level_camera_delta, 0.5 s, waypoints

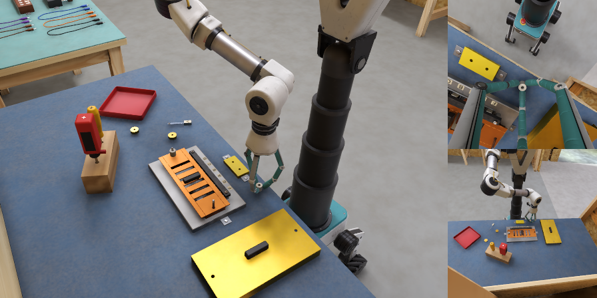R 96 790 733, 0 100 0, 54 0 -84, 16, tips 0 -14 199, 12 7 199, -13 7 199. Base. Camera 808, 0 67 75, 100 0 0

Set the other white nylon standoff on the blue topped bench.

R481459508500500500510t500495500i505503500m496502500 B500500500
